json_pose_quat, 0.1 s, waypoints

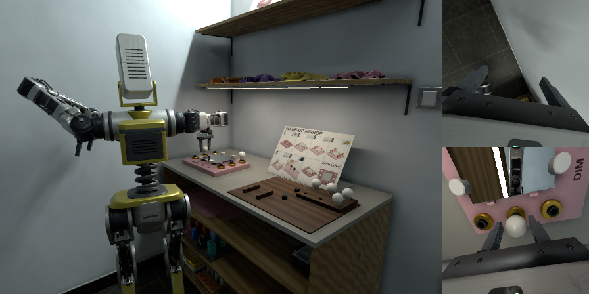R 532 -438 81, 0 0 -100, -34 94 0, 54. L 393 286 169, 12 32 -94, 94 -34 0, 110. Base. Camera -1125 61 493, 91 -34 -22, -35 -94 -1
{"right": {"position": [0.532, -0.438, 0.081], "rotation": [0.000, 0.173, -0.985, 0.000], "gripper": 0.054}, "left": {"position": [0.393, 0.286, 0.169], "rotation": [0.099, -0.807, -0.565, -0.143], "gripper": 0.110}, "base": [0.000, 0.000, 0.000]}

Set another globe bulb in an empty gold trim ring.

{"right": {"position": [0.532, -0.438, 0.096], "rotation": [-0.001, 0.175, -0.985, 0.000]}, "left": {"position": [0.392, 0.287, 0.168], "rotation": [0.100, -0.806, -0.566, -0.140]}}
